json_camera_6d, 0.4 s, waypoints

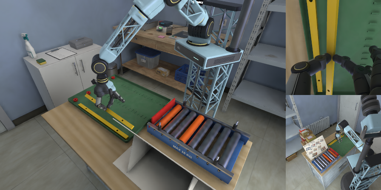R -214 68 981, 0 80 60, 66 -45 60, 2, tips 0 -17 174, 30 100 174, 0 7 174, -30 103 173. Base. Camera 715, 0 -80 -60
{"arm": {"position": [-0.214, 0.068, 0.981], "rotation": [-0.750, -0.399, 0.528, 0.661, -0.449, 0.601], "gripper": 0.002, "thumb": [0.000, -0.017, 0.174], "index": [0.030, 0.100, 0.174], "middle": [0.000, 0.007, 0.174], "ring": [-0.030, 0.103, 0.173]}, "base": [0.000, 0.000, 0.000]}

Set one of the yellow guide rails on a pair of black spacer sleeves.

{"arm": {"position": [-0.215, -0.023, 0.913], "rotation": [-0.750, -0.399, 0.528, 0.662, -0.450, 0.599], "gripper": 0.000, "thumb": [0.000, -0.005, 0.169], "index": [0.030, 0.097, 0.176], "middle": [0.000, -0.009, 0.166], "ring": [-0.030, 0.108, 0.170]}, "base": [0.000, 0.000, 0.000]}
